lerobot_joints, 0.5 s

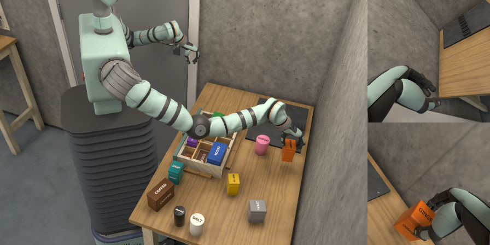R joints 48 25 -4 54 31 -79 52, 654 -360 136, 0 0 -100, 91 -42 0, 37, tips 13 15 104, 18 65 105, 4 65 105. L joints 17 43 -18 131 63 -113 79, 409 237 187, 0 0 -100, -100 0 0, 13, tips 13 -26 105, 18 -52 106, 3 -52 105. Torso joints 343. Base. Camera 1 -1186 1136, 19 71 -68, 97 -25 1
{"right_j1.pos": 48.1, "right_j2.pos": 25.1, "right_j3.pos": -4.1, "right_j4.pos": 54.0, "right_j5.pos": 30.8, "right_j6.pos": -78.9, "right_j7.pos": 52.0, "right_grip.pos": 46, "right_thumb_x.pos": 12.8, "right_thumb_y.pos": 14.9, "right_thumb_z.pos": 104.3, "right_index_x.pos": 18.2, "right_index_y.pos": 64.5, "right_index_z.pos": 105.3, "right_middle_x.pos": 3.8, "right_middle_y.pos": 65.3, "right_middle_z.pos": 104.7, "left_j1.pos": 16.7, "left_j2.pos": 42.5, "left_j3.pos": -17.6, "left_j4.pos": 131.1, "left_j5.pos": 63.4, "left_j6.pos": -113.5, "left_j7.pos": 79.1, "left_grip.pos": 17, "left_thumb_x.pos": 13.2, "left_thumb_y.pos": -26.0, "left_thumb_z.pos": 104.7, "left_index_x.pos": 18.1, "left_index_y.pos": -52.0, "left_index_z.pos": 105.7, "left_middle_x.pos": 3.1, "left_middle_y.pos": -52.0, "left_middle_z.pos": 105.1, "t1.pos": 343.5, "forward.pos": 0.0, "left.pos": 0.0, "turn_left.pos": 0.0}

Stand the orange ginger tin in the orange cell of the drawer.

{"right_j1.pos": 29.7, "right_j2.pos": 30.3, "right_j3.pos": -0.5, "right_j4.pos": 88.9, "right_j5.pos": 57.6, "right_j6.pos": -93.2, "right_j7.pos": 31.3, "right_grip.pos": 29, "right_thumb_x.pos": 13.9, "right_thumb_y.pos": 28.2, "right_thumb_z.pos": 102.2, "right_index_x.pos": 17.8, "right_index_y.pos": 55.7, "right_index_z.pos": 104.0, "right_middle_x.pos": 3.8, "right_middle_y.pos": 60.7, "right_middle_z.pos": 103.8, "left_j1.pos": 16.6, "left_j2.pos": 42.5, "left_j3.pos": -17.7, "left_j4.pos": 130.9, "left_j5.pos": 63.2, "left_j6.pos": -113.2, "left_j7.pos": 78.9, "left_grip.pos": 17, "left_thumb_x.pos": 13.2, "left_thumb_y.pos": -26.1, "left_thumb_z.pos": 104.7, "left_index_x.pos": 18.0, "left_index_y.pos": -51.3, "left_index_z.pos": 105.7, "left_middle_x.pos": 3.1, "left_middle_y.pos": -52.0, "left_middle_z.pos": 105.1, "t1.pos": 344.2, "forward.pos": 0.0, "left.pos": 0.0, "turn_left.pos": 0.0}
